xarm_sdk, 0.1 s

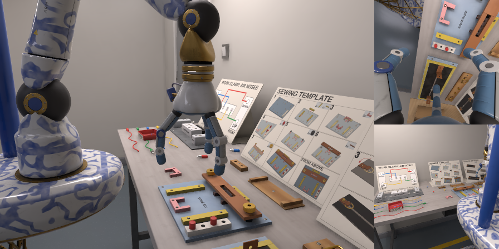R 353 -223 178, -2 0 -100, 97 -23 -1, 117, tips 0 -67 147, 58 33 147, -57 33 147. Base. Camera 177 -697 360, 31 93 -22, 95 -32 0
arm.set_servo_cartesian([352.6, -222.8, 178.3, -179.2, 0.4, 76.6])
arm.set_gripper_position(700)
arm.move_thumb(0.0, -67.1, 147.0)
arm.move_index(57.5, 33.3, 147.1)
arm.move_middle(-57.2, 33.0, 147.0)
base.move(0.0, 0.0, 0.0)

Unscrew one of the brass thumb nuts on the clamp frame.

arm.set_servo_cartesian([372.5, -221.8, 164.1, -179.9, 0.3, 49.4])
arm.set_gripper_position(610)
arm.move_thumb(0.0, -62.2, 147.0)
arm.move_index(48.5, 28.2, 147.0)
arm.move_middle(-48.1, 27.9, 147.0)
